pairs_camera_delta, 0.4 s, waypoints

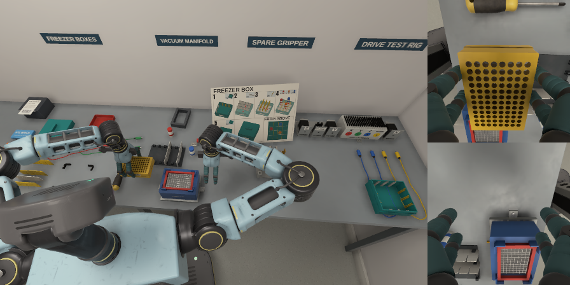R -7 110 909, 0 58 82, -7 82 -57, 102, tips 19 -59 131, 19 59 131, -19 59 131, -19 -59 131. L -348 96 921, 2 58 81, 7 -81 58, 77, tips 19 46 131, 19 -48 131, -19 -48 131, -19 46 131. Base. Camera 943, -3 -58 -82

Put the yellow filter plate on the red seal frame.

R: position x=+68 y=-2 z=+18 rotation rx=-0.2 ry=+0.8 rz=-0.5 grip=-1 thumb thumb_x=+0 thumb_y=+0 thumb_z=+0 index index_x=+0 index_y=+0 index_z=+0 middle middle_x=+0 middle_y=+0 middle_z=+0 ring ring_x=+0 ring_y=+0 ring_z=+0 | L: position x=+121 y=+16 z=-26 rotation rx=+0.0 ry=-0.4 rz=-0.3 grip=-14 thumb thumb_x=+0 thumb_y=-15 thumb_z=-1 index index_x=+0 index_y=+23 index_z=-1 middle middle_x=+0 middle_y=+20 middle_z=-1 ring ring_x=+0 ring_y=-20 ring_z=-1 | base forward=+0 left=+0 turn_left=+0.0
